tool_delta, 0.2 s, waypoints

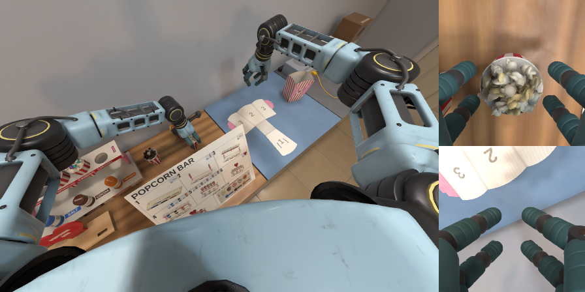R 150 443 577, -5 97 25, -99 -2 -11, 17, tips 19 -17 131, 19 17 131, -19 17 131, -19 -17 131. L -133 592 363, 14 99 10, 60 0 -80, 64, tips 19 40 131, 19 -40 131, -19 -40 131, -19 40 131. Base. Head -13 62. Camera 682, 0 88 47, 100 0 0

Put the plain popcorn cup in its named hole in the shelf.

R501500499500500500499t500500500i500500500m500500500r500500500 L497500514500500499501t500500500i500500500m500500500r500501500 B500500500
